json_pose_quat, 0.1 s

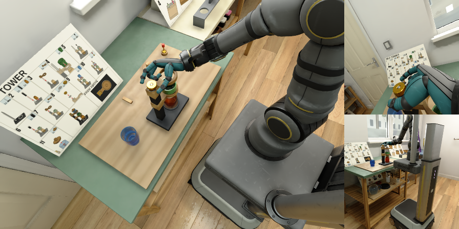R 421 132 1016, -6 94 -34, 100 6 0, 34, tips 13 8 104, 15 70 105, 5 38 59. Base. Camera 137 320 1486, 33 -29 -90, -77 -64 -8
{"arm": {"position": [0.421, 0.132, 1.016], "rotation": [0.417, -0.561, -0.597, -0.394], "gripper": 0.034, "thumb": [0.013, 0.008, 0.104], "index": [0.015, 0.070, 0.105], "middle": [0.005, 0.038, 0.059]}, "base": [0.000, 0.000, 0.000]}

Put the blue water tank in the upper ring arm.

{"arm": {"rotation": [0.418, -0.560, -0.597, -0.393], "gripper": 0.031, "thumb": [0.013, 0.010, 0.104], "index": [0.013, 0.069, 0.105], "middle": [0.005, 0.037, 0.062]}}
